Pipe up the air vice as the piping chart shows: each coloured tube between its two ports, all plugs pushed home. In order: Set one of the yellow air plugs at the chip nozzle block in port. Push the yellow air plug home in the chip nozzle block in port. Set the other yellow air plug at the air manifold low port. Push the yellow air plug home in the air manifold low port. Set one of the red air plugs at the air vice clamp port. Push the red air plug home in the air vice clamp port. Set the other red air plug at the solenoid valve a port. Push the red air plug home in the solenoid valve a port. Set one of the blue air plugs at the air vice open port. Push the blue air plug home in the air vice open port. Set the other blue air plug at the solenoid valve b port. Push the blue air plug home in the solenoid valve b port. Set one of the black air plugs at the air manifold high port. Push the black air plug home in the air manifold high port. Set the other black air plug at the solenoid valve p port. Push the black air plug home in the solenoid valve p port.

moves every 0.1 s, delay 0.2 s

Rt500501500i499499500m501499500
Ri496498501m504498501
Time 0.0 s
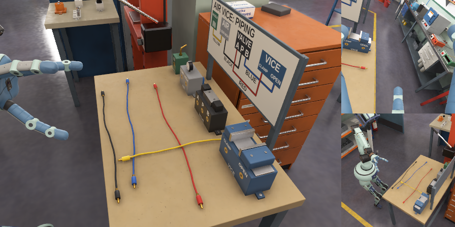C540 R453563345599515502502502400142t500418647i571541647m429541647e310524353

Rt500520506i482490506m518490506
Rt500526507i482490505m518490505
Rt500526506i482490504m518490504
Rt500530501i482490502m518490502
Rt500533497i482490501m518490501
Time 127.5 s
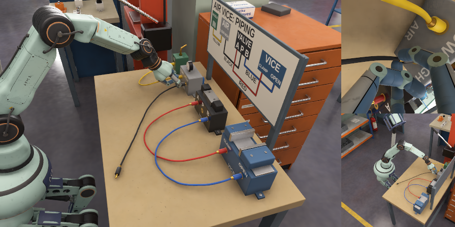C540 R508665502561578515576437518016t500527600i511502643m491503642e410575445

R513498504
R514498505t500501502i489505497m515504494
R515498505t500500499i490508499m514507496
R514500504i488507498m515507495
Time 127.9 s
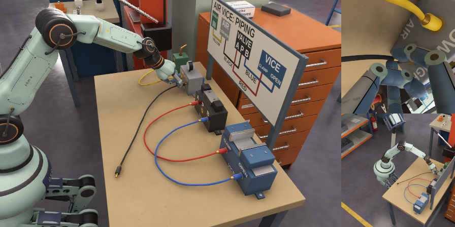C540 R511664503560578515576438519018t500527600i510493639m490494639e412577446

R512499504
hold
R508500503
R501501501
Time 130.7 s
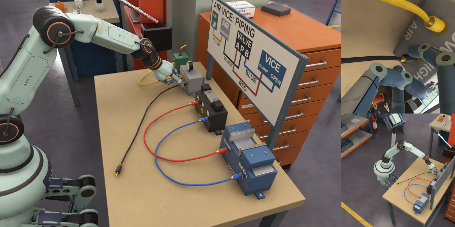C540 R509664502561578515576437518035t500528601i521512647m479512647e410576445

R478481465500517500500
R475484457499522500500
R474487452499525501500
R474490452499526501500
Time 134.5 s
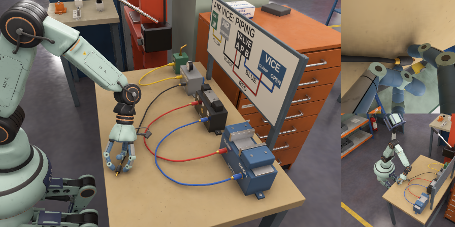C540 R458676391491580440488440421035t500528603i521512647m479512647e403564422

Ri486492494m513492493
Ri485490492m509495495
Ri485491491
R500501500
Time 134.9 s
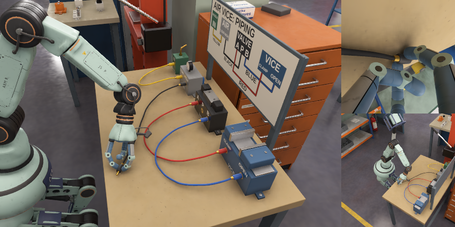C540 R458676391491580440488439421023t500528603i516509646m489505643e403564422

hold
Ri486494493
Rt500500498m510498495
hold
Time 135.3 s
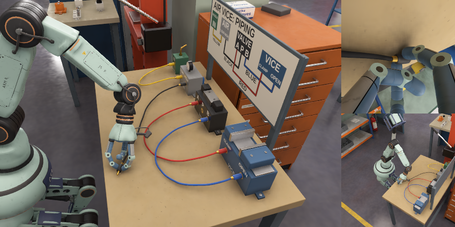C540 R458676391491580440488439421022t500528603i515507645m488504643e403564421

hold
R502491504500497500500
R506479508500492500500
R513474516500485500500
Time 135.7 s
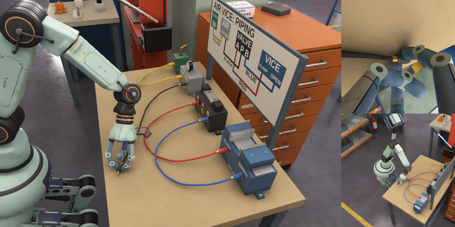C540 R458676391491580440488439421022t500528601i515507645m489504643e403564421

R519475524501479500500
R524479529501475500500
R526483529500473500500
R526488528500472500500
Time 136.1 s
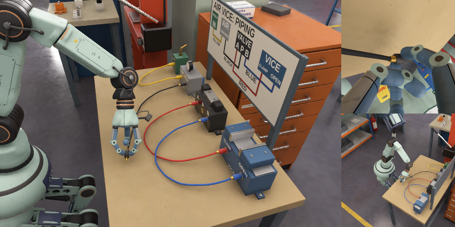C540 R465664400507580440509440421021t500528601i514505645m488502643e395560422

R525490528501472500500
R526492527501472501500
R526493526501472501500
R526494525501472500500
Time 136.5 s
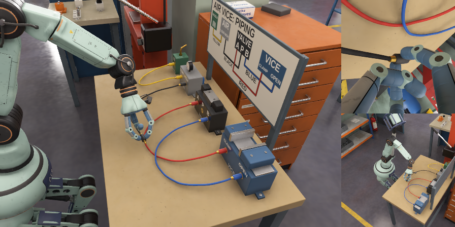C540 R476659411528580447538440429021t500528601i514505645m488502643e391559423

R526495525501472499500
R527496524501471500500
R528497523501472500500
R529498524501472500500
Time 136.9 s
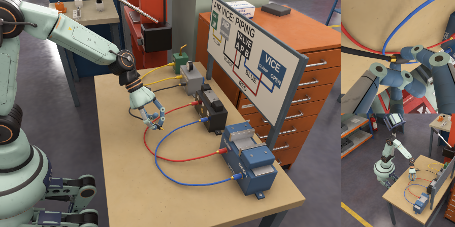C540 R489656424549580466567441455021t500528601i514505645m488502643e390558423

R530499524501472501500
R533500524501472501500
R535500524501472500500
R536501522501474500500
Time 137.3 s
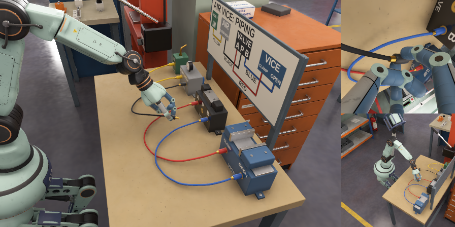C540 R501655434557581486579442482021t500528601i514505645m488502643e394560423

R535502519502476500500
R530503515502481500500
R523503510501487499500
R512502505
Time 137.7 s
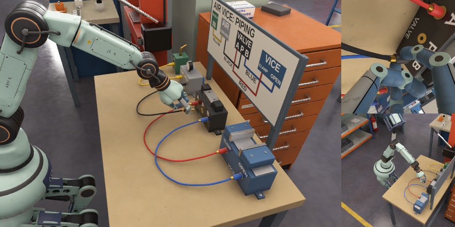C540 R518656446557582511580442517021t500528601i514505645m488502643e404565424

hold
R500500500501499500500
hold
hold
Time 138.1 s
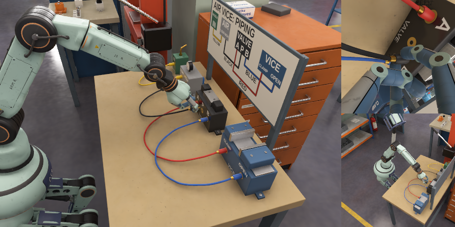C540 R522656448556581516578442523021t500528601i514505645m488502643e410569424

R500506502
R500512504500500499500
R501515506500499499500
R502515508500498499500
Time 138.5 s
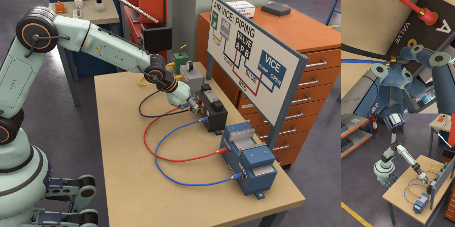C540 R522658448556581517578441523021t500528601i514505645m488502643e410569424

R504512507500498499500
R506508505501499499500
hold
hold
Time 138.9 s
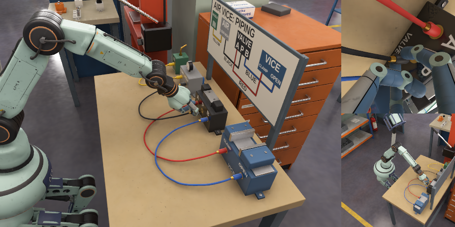C540 R524664451557580518576440525021t500528601i514505645m488502643e413572425

R500500500
hold
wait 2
R501499500500500499500
R503499501
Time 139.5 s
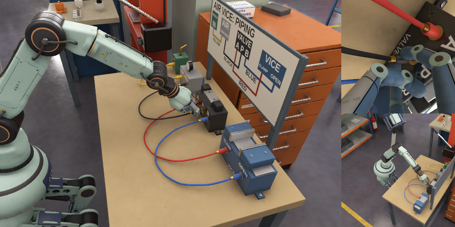C540 R524664452557580519576440525021t500528601i514505645m488502643e414572425

R504499502
R505500502
R506499502
R508499502
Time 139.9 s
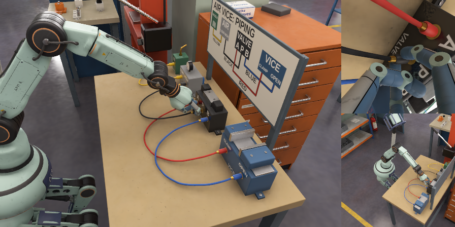C540 R526664452558579519576439525021t500528601i514505645m488502643e415573425

R508499502
R508500502
R506501501
R503500501
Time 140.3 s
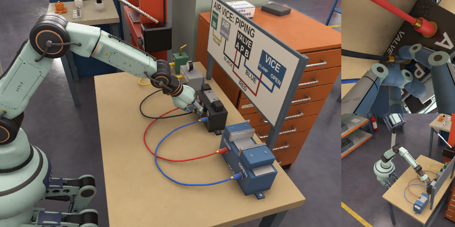C540 R528664453558580519576439525020t500528601i514501644m488499641e416574426

R501500500
R499501499
R499501499
hold
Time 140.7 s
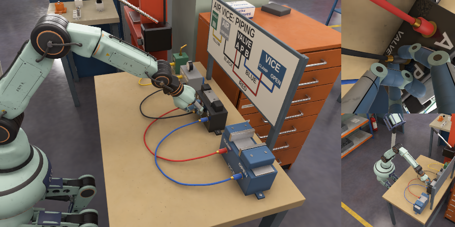C540 R529664453558579519576439525020t500528601i514500643m488499641e417575426

hold
Rt500500501i505504499m494504499
Rt500500499i507504499m493504499
Ri507504499m493504499
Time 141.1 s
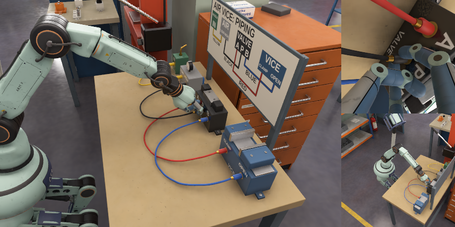C540 R528664453558579519575439525020t500528601i514502644m488500642e416574426

Ri508505499m493504498
Ri505506502m493508503
Ri502506503m496507504
Rt500500501i499504504m501504504
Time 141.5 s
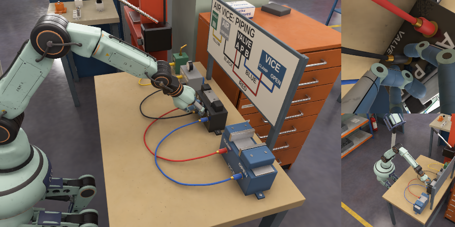C540 R528664453558579519575439525032t500528600i522507642m480505640e416574426

Rm502502503
Rt500500502i498501501m501502503
hold
Rm500501501
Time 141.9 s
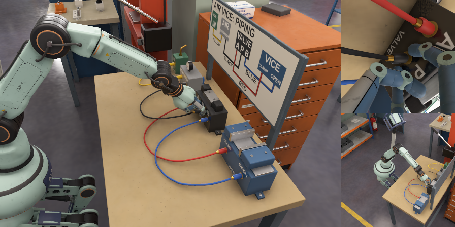C540 R528664453558579519575439525036t500528601i522512646m479511645e416574426

hold
R499500500
R495501499m501502501
R490501498m500501500
R487501498
R488501498m500499500
